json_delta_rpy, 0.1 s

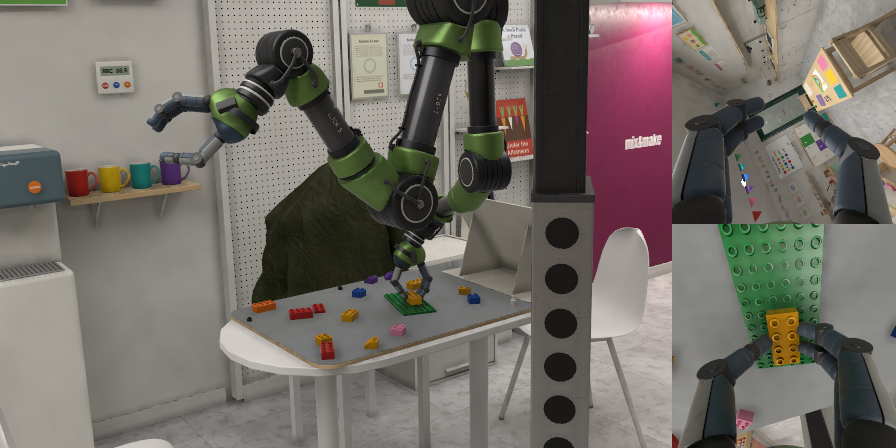R 284 -414 783, -4 -3 -100, -87 -49 5, 26, tips 0 -21 145, 12 22 147, -12 22 146. L 491 550 1322, 91 28 -29, -39 38 -84, 43, tips 0 30 145, 12 -29 146, -12 -29 146. Base. Camera -111 1639 1422, 28 -94 -20, -96 -28 -4

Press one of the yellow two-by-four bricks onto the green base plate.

{"right": {"position": {"x": 0.3, "y": 0.2, "z": -1.2}, "rotation": {"roll": -0.3, "pitch": 0.1, "yaw": 0.0}, "grip": 0.09}}
